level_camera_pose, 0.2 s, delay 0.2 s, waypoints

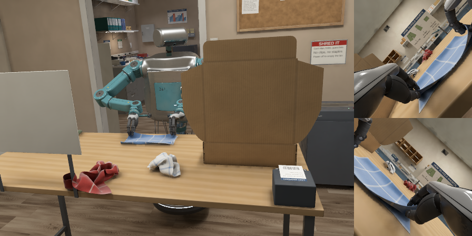R -283 507 1560, -9 82 -56, -7 -57 -82, 6, tips 15 36 124, 21 57 125, 4 58 125. L -53 508 1529, -9 82 -56, 27 57 78, 0, tips 14 -39 125, 21 -52 126, 4 -52 125. Base. Camera 536, -2 27 96, 100 7 0
R429627640491582444493443418006t500500500i500500500m500500500 L487627632491582444527557578000t500500500i500500500m500500500 B500500500

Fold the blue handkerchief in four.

R430626641490582444494443418026t500490500i500511500m500510500 L487626633491582443527557578028t501513499i499480500m500485500
